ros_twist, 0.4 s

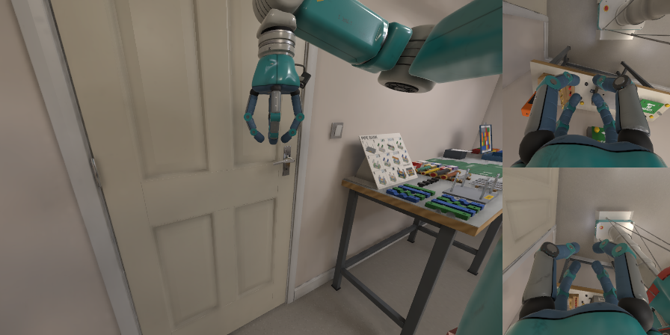R 359 -302 328, 1 0 -100, -71 71 0, 30, tips 0 -22 123, 22 0 123, 0 21 123, -22 0 123. L 359 187 329, 0 0 -100, -71 -70 0, 30, tips 0 22 123, 22 0 123, 0 -22 123, -22 0 123. Base. Head -41 17. Camera 147 -63 361, 72 -63 -29, -66 -75 0

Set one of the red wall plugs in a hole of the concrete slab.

right_twist: {linear: {x: 0.001, y: 0.002, z: 0.000}, angular: {x: 0.00, y: 0.00, z: 0.00}}
right_gripper: {position: 0.030}
right_thumb: {thumb_x: 0.000, thumb_y: 0.000, thumb_z: 0.000}
right_index: {index_x: 0.000, index_y: 0.000, index_z: 0.000}
right_middle: {middle_x: 0.000, middle_y: 0.000, middle_z: 0.000}
right_ring: {ring_x: 0.000, ring_y: 0.000, ring_z: 0.000}
left_twist: {linear: {x: 0.000, y: 0.000, z: 0.000}, angular: {x: 0.00, y: 0.00, z: 0.00}}
left_gripper: {position: 0.029}
left_thumb: {thumb_x: 0.000, thumb_y: 0.000, thumb_z: 0.000}
left_index: {index_x: 0.000, index_y: 0.000, index_z: 0.000}
left_middle: {middle_x: 0.000, middle_y: 0.000, middle_z: 0.000}
left_ring: {ring_x: 0.000, ring_y: 0.000, ring_z: 0.000}
cmd_vel: {linear: {x: 0.014, y: -0.013}, angular: {z: 0.338}}
head: {pan: 0.00, tilt: 0.00}
